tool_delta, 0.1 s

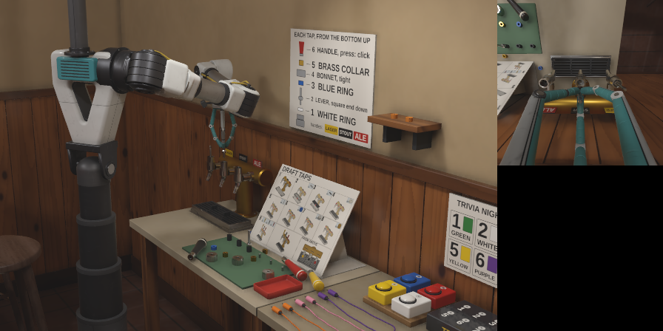R -100 579 2542, 2 100 0, -5 0 100, 4, tips 0 -8 199, 6 4 200, -9 6 200. Base. Camera 882, 0 25 97, 100 0 0

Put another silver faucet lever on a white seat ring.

R500500500500500500496t500503499i493498498m507496497 B500500500
